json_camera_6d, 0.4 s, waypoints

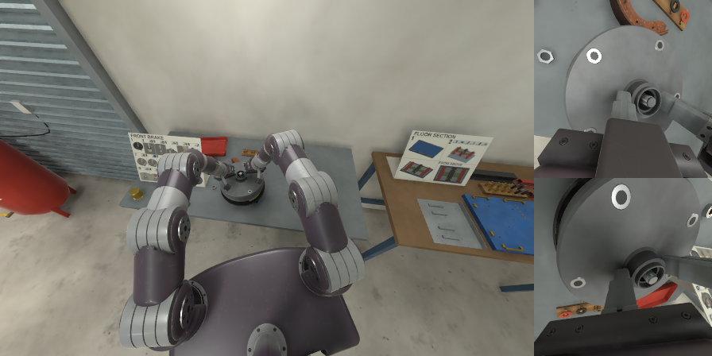R -100 -21 965, -42 35 84, -87 9 -48, 0. L -181 -6 952, 25 20 95, 94 -30 -19, 0. Base. Camera 927, 0 -59 -81
{"right": {"position": [-0.100, -0.021, 0.965], "rotation": [0.241, 0.932, -0.269, -0.874, 0.088, -0.478], "gripper": 0.000}, "left": {"position": [-0.181, -0.006, 0.952], "rotation": [-0.244, -0.932, 0.267, 0.936, -0.299, -0.187], "gripper": 0.000}, "base": [0.000, 0.000, 0.000]}

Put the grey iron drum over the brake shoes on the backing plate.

{"right": {"position": [-0.108, -0.018, 0.970], "rotation": [0.232, 0.938, -0.257, -0.860, 0.075, -0.505], "gripper": 0.000}, "left": {"position": [-0.174, -0.003, 0.961], "rotation": [-0.240, -0.936, 0.258, 0.928, -0.300, -0.221], "gripper": 0.000}, "base": [0.000, 0.000, 0.000]}
